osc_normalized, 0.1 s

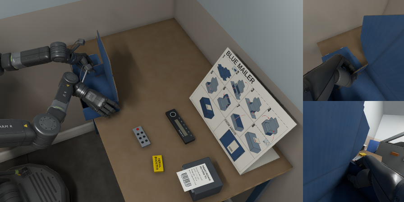R 587 -186 894, 49 -31 -81, 8 -91 40, 1, tips 24 39 123, 27 60 126, 4 50 123, -12 48 120, -28 54 109. L 628 61 907, 34 -48 -81, -51 -82 27, 0, tips 16 -42 122, 19 -55 123, 4 -56 124, -12 -54 121, -28 -56 109. Base. Camera 243 -923 1941, 38 50 -78, 80 -60 0

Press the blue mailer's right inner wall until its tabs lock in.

[-0.001, 0.003, 0.001, 0.000, -0.003, 0.020, 1.00, -0.004, 0.003, -0.006, 0.000, 0.000, 0.000, 0.003, 0.002, 0.006, 0.000, 0.000, 0.000, 0.000, 0.000, 0.000, -0.015, 0.006, -0.002, 0.001, -0.003, 0.018, 1.00, 0.000, 0.000, 0.000, 0.000, 0.000, 0.000, 0.000, 0.000, 0.000, 0.000, 0.000, 0.000, 0.000, 0.000, 0.000, 0.000, 0.000, 0.000]
